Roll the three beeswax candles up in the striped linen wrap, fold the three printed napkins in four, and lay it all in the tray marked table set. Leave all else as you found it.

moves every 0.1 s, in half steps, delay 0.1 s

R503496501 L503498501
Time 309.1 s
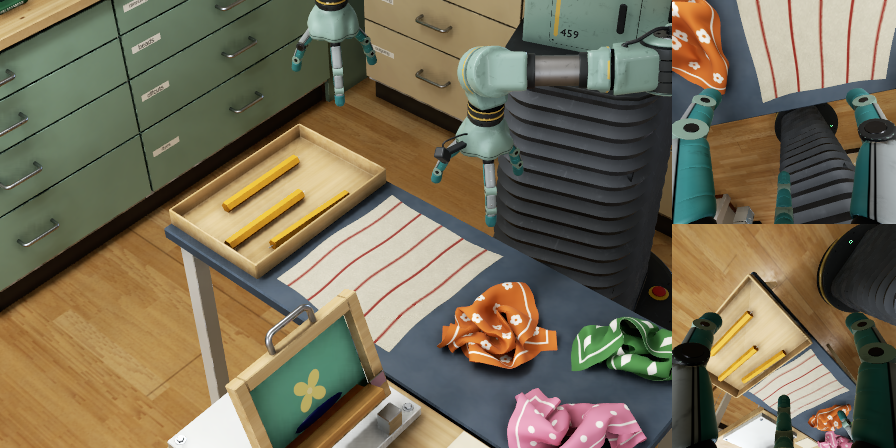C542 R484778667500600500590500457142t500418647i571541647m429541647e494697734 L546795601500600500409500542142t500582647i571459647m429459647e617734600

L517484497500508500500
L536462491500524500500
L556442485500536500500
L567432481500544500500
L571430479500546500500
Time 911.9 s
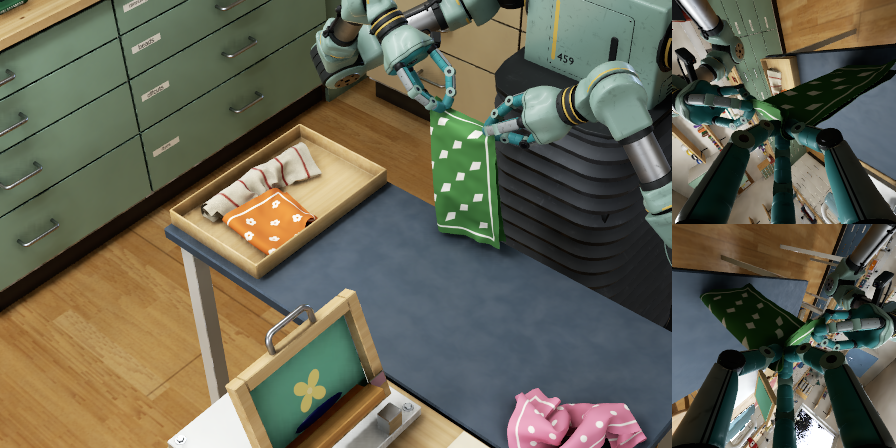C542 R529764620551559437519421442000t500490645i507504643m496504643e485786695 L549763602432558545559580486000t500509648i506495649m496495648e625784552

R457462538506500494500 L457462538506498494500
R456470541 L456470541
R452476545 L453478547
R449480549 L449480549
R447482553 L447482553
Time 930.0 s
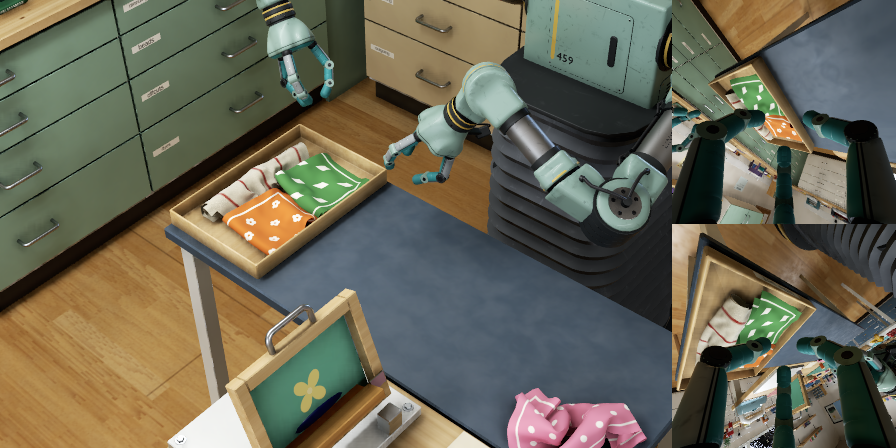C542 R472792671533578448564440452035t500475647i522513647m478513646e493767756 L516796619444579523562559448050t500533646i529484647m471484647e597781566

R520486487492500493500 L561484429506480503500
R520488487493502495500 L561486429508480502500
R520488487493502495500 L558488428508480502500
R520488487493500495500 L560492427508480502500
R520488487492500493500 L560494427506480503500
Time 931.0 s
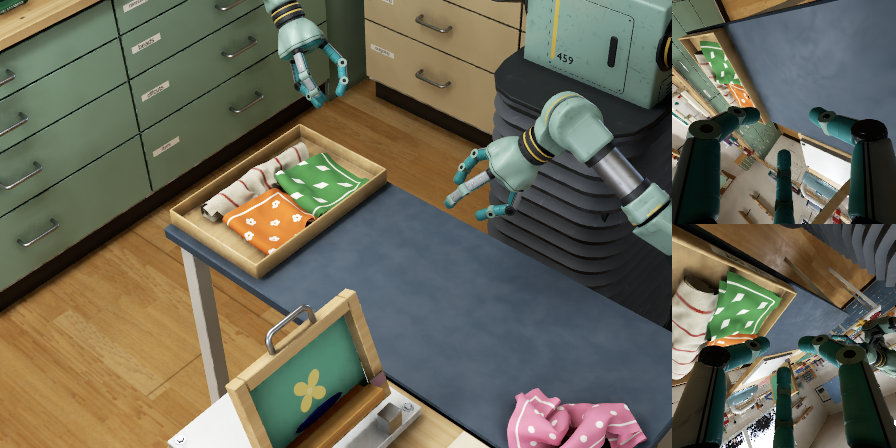C542 R479788665540569439559430459039t500473647i524514647m476514647e493771756 L539792590434574513569567474069t500543647i536479647m464479647e629787552

R520490482491500491500 L558506410501480506500
R521490484489500492500 L557508406502478508500
R520490482489500492500 L555508405502478508500
R520490482491500491500 L554510403502478508500
R521490481491500491500 L551510403502478508500e586506507
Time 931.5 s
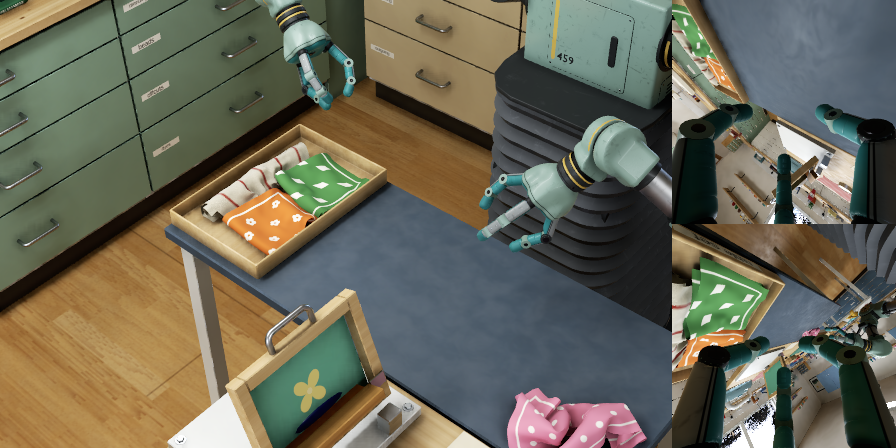C542 R483786661543562434554424464039t500473647i524514647m476514647e494774755 L551794572429570504569571485079t500548647i542476647m459477647e648791551

R520492482492500493500 L549512404501478506500
R521492481490500494500 L546512403501478506500
R521492479489500492500 L544514407502478508500
R521494481489500492500 L540514409502478508500
R521496479491502491500 L536516413502478508500t500504500i503498500m496497500
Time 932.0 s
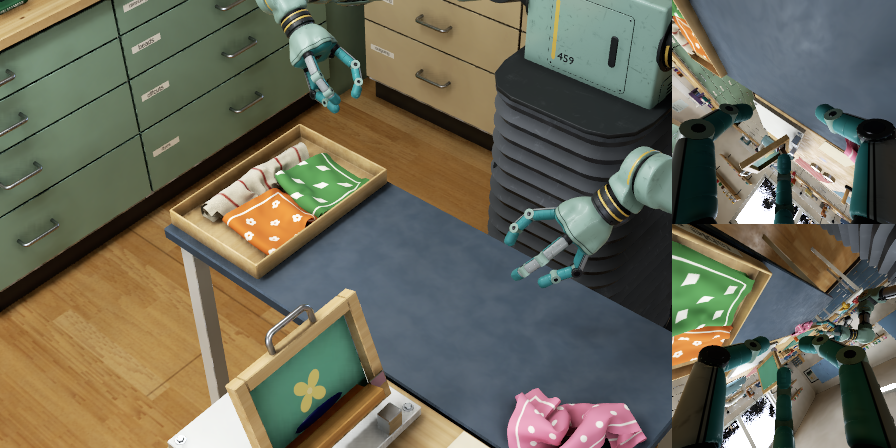C542 R487785657546555431550419469039t500473647i524514647m476514647e494779753 L560796552426567494567574496079t500548647i542476647m459477647e664792553

R522498478491500491500 L532516413501478506500t500505500i504497500m495497500
R522498478491500491500 L530518414501476506500
R523498476491500491500 L526522412501476506500
R522498474489500492500 L524524411499476507500
R524498473489500492500 L519528416499476507500
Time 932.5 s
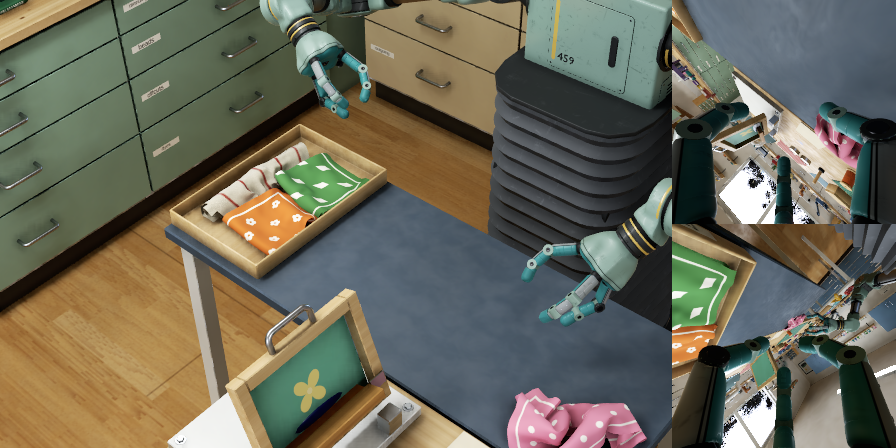C542 R491785652549548427545414475039t500473647i524514647m476514647e495784751 L566800534424563483563577507089t500553647i545474647m455474647e672795557

R522500474489498492500e503538473 L515528420499476507500
R520500478491498491500e504536475 L509528431499476507500
R517500481492500493500e505536476 L506526442499476507500
R514498483493500495500e504526482 L500526454500482504500
R513498486494500497500 L497524465
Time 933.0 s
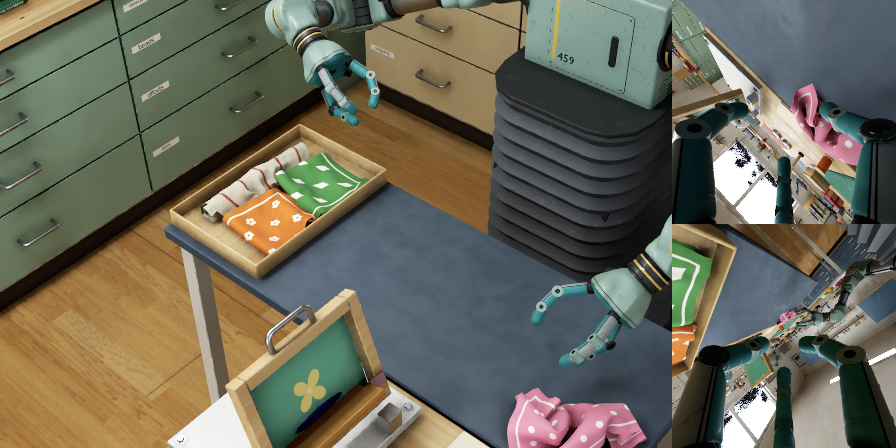C542 R495785647552540425540411481039t500473647i524514647m476514647e496791747 L569806518425560471557580517089t500553646i545473647m455474647e673799559

R510496490 L493522472
R509498491496500497500 L493522476
R508498493496500497500 L493520483
R506498494496500497500 L495518487
L498512492
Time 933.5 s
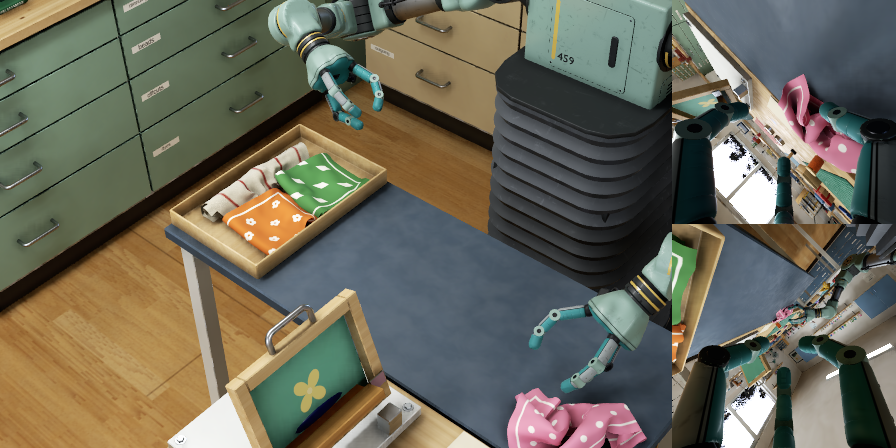C542 R496785644553536423538409484039t500473647i524514647m476514647e497795744 L568812511426559468556581520089t500553646i545473647m455474647e670802560

hold
hold
R503498501
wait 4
R499498503 L500496500
hold
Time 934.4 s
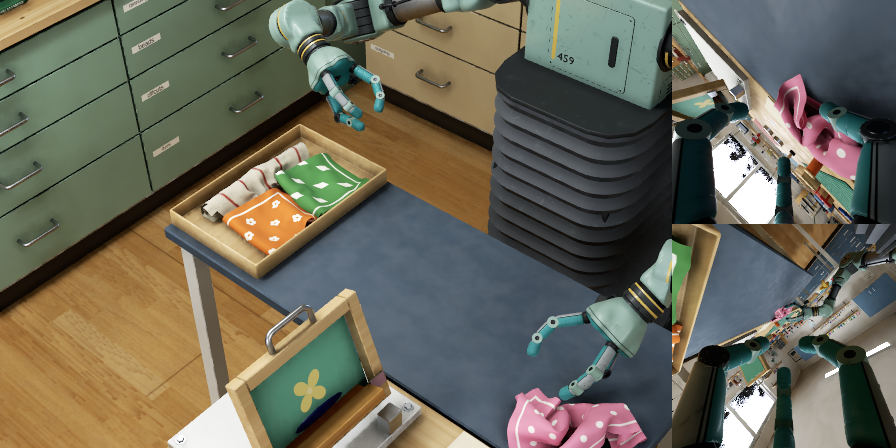C542 R497785644553535423538409485039t500473647i524514647m476514647e497795744 L567813511426559468556581520089t500553646i545473647m455474647e669803560

hold
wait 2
L495500498
L489504497
L484506493
L484508493
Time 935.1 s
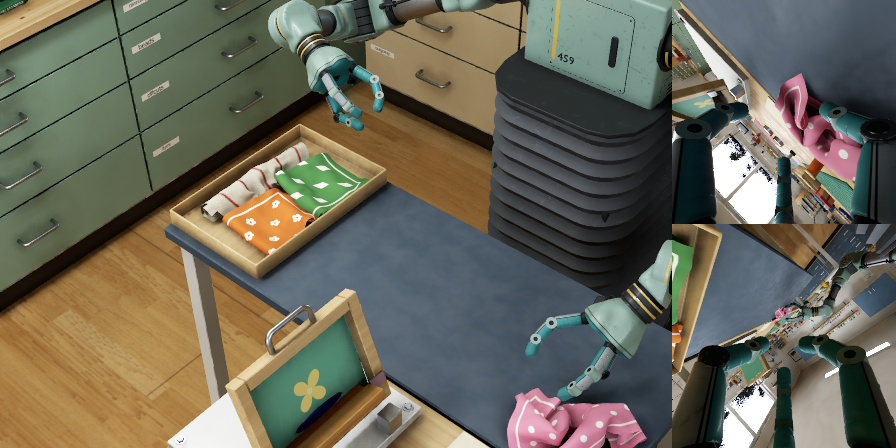C542 R496785644553535423538409485039t500473647i524514647m476514647e497795744 L566813510426559468556581520089t500553646i545473647m455474647e668803560

L483506491
L484504493
L482502492
L482500492
L481500490
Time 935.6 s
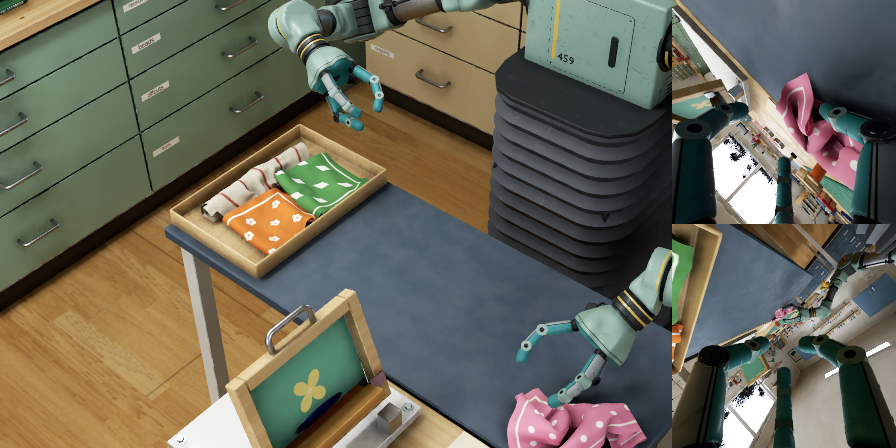C542 R496785644553535423538409485039t500473647i524514647m476514647e497795744 L563815508426559468556581520089t500553646i545473647m455474647e664804560

L481500490
L483500494
L485498497
L490498503
L494498506
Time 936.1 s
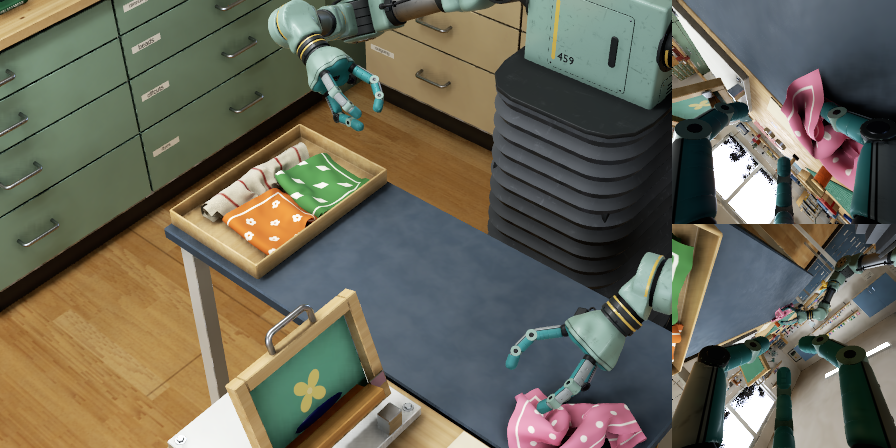C542 R496785644553535423538409485039t500473647i524514647m476514647e497795744 L559815506426559468556581520089t500553646i545473647m455474647e660804559

L496498509
L497498511
L498498513501500502500
L498498513
L498498513e500500500
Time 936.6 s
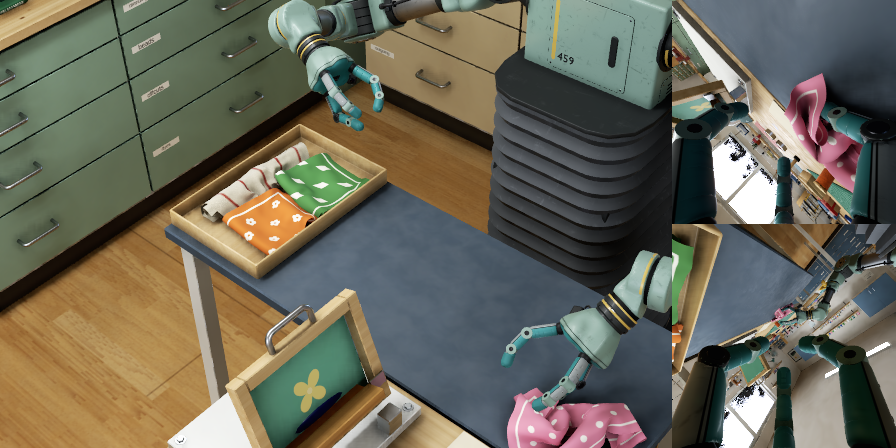C542 R496785644553535423538409485039t500473647i524514647m476514647e497795744 L557816508426559468556581520089t500553646i545473647m455474647e659804559

L496498514
L496498514
L496496514
L496498514
L495498512
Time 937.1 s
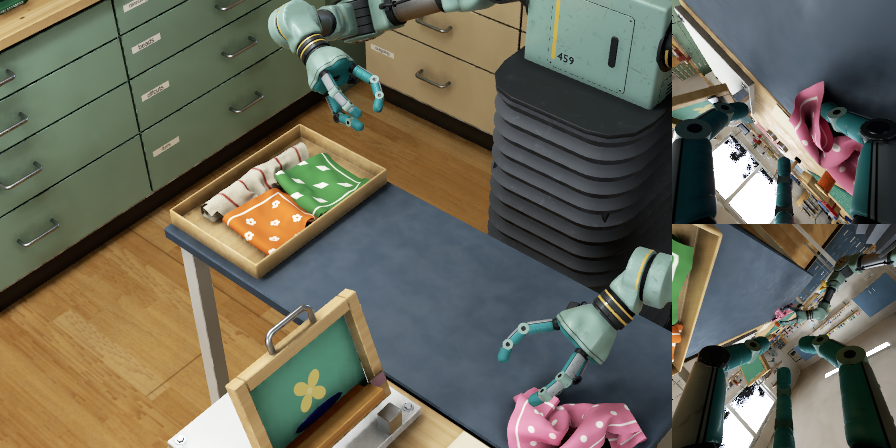C542 R496785644553535423538409485039t500473647i524514647m476514647e497795744 L556815510426559468555581520089t500553646i545473647m455474647e659804560

L496498509
L494496506
L492494502
L489492501
hold
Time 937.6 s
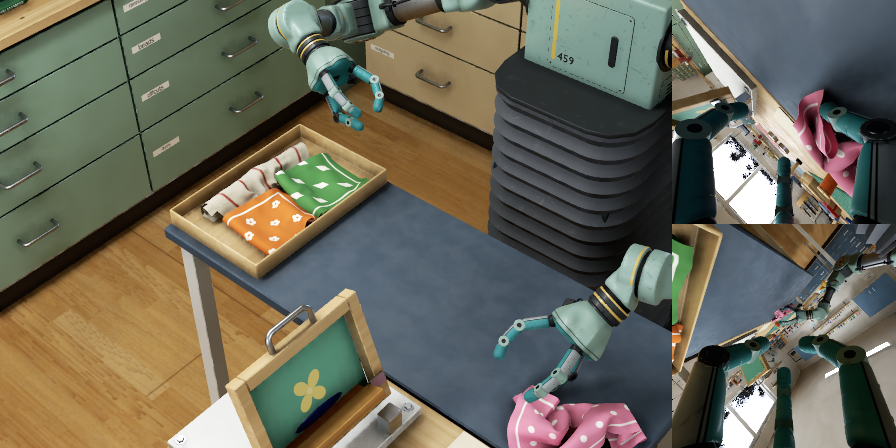C542 R496785644553535423538409485039t500473647i524514647m476514647e497795744 L555815512426559468555581520089t500553646i545473647m455474647e658805560

hold
L500496500
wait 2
L501500502t500495500i496503500m507504500
L501502502499500498500m508505500
L501504502t500495500m504502500
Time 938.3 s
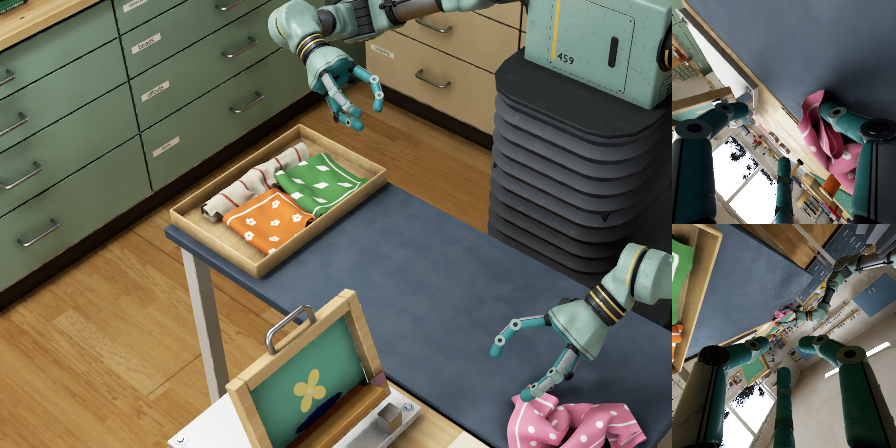C542 R496785644553535423538409485039t500473647i524514647m476514647e497795744 L553815512426559468555581520088t500552647i545474647m455474647e657805559

L501504502501500497500t500495500i496502500m504502500
L501504502501500497500t500495500i496502500
L501506502501500497500t500499500i499501500
L501506502501500497500t500495499i493504498m508505498
L502506503501500497500t500497500i497502500m503502500
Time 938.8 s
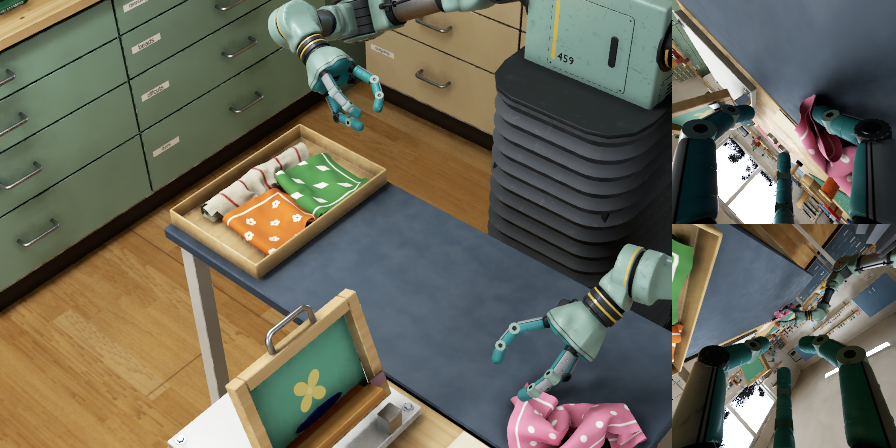C542 R496785644553535423538409485039t500473647i524514647m476514647e497795744 L553816512427560468557580520073t500544647i539477647m462478647e656805559

L502504503503500496500t500489500i490505500m509505500
L504504503502500495500t500489501i490505501m504502501
L503504501t500494500m504503500
L503504501500500496500t500495500i496503500m504502500
L505504502502500495500t500496499i496503499m506504499
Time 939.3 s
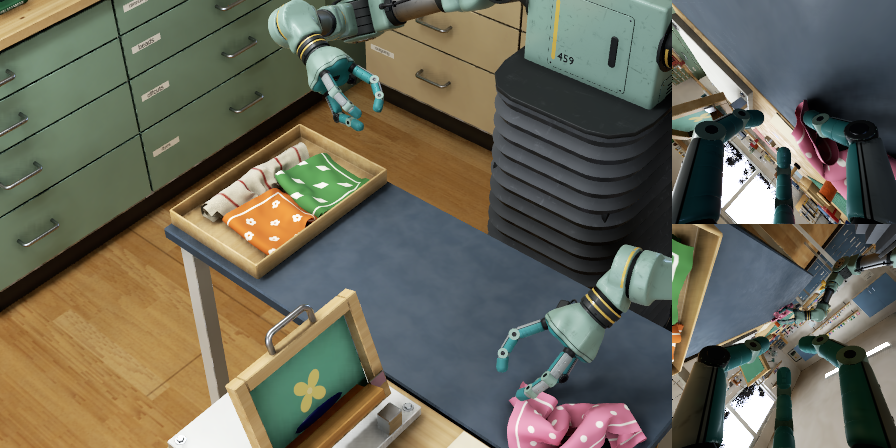C542 R496785644553535423538409485039t500473647i524514647m476514647e497795744 L553818512428562469559578521051t500533647i528483647m470483647e656804559

Lt500490497i490506496m513507496
L506502503502500495500t500499500i499500500m501500500
L506504503502502495500t500502501i502499501
Li505497502
L505504502500502496500t500497501i498502501m502502501
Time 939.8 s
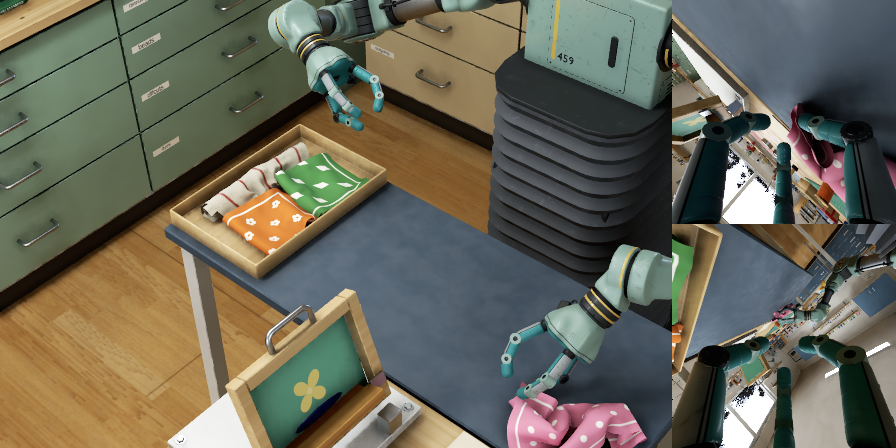C542 R496785644553535423538409485039t500473647i524514647m476514647e497795744 L554819512431565469562576522039t500528646i524486646m476486646e656803558

L505502502502500495500t500490500m507504500
L505504502501500493500t500495500i496503500m504503500
L505502502502500492500t500494500i495503500m505503500
L505504502502502492500i495502500m504502500
L505504502502502492500t500497499i496502499m504502499
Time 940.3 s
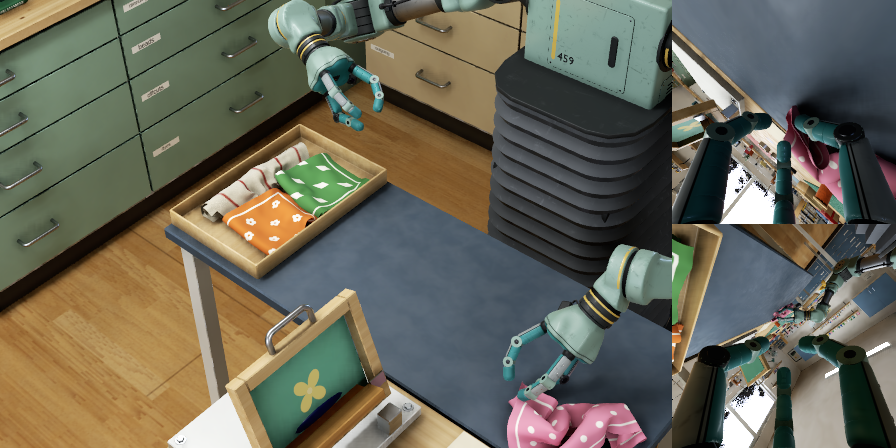C542 R496785644553535423538409485039t500473647i524514647m476514647e497795744 L555821513433568470565573522031t500523647i521488647m480488647e655802558

L505504502t500491496i489506494m512507494
L504502503502500495500t500485494i483510491m517510491
L506502503502500492500t500487494i484509491m516509491
L506502503502502492500t500491496i489507494m511506494
L506504503502502492500t500492497i492505496m509506495
